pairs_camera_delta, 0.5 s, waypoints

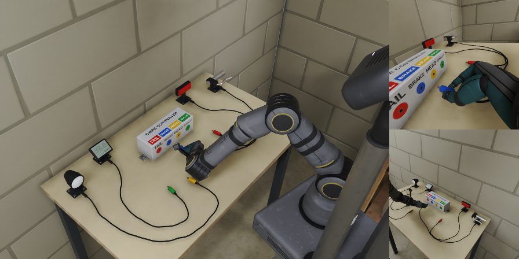R -35 71 1395, -59 11 80, 66 -52 55, 3, tips 16 28 104, 13 49 106, 5 38 53. Base. Camera 1067, 1 -72 -69

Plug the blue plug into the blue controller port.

position x=-24 y=-4 z=+17 rotation rx=+0.1 ry=-0.4 rz=+0.0 grip=-3 thumb thumb_x=-1 thumb_y=+9 thumb_z=-3 index index_x=+2 index_y=-10 index_z=-3 middle middle_x=+0 middle_y=+0 middle_z=+0 | base forward=+0 left=+0 turn_left=+0.0
